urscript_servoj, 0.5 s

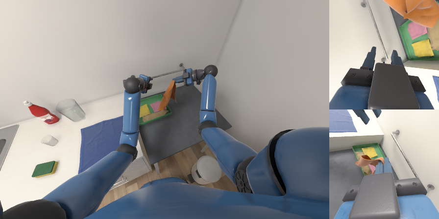R joints 15 38 90 59 -98 -89, 683 -186 1171, 43 76 -48, 83 -12 54, 5. L joints -20 32 108 2 -86 -102, 675 -14 1182, 75 -32 -57, -45 38 -81, 46. Torso joints 712. Base. Head -10 52. Camera 104 -13 1631, 60 -11 -79, -17 -98 0
servoj([0.2695, 0.6680, 1.5640, 1.0307, -1.7056, -1.5491]) # right
rq_move(241) # right
servoj([-0.3537, 0.5629, 1.8915, 0.0411, -1.4955, -1.7808]) # left
rq_move(131) # left
set_torso([0.712])
set_base([0.000, 0.000, 0.0000])
set_head([-0.1758, 0.9092])

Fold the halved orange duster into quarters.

servoj([0.2675, 0.6690, 1.5688, 1.0225, -1.7067, -1.5541]) # right
rq_move(242) # right
servoj([-0.3523, 0.5585, 1.8953, 0.0451, -1.4912, -1.7626]) # left
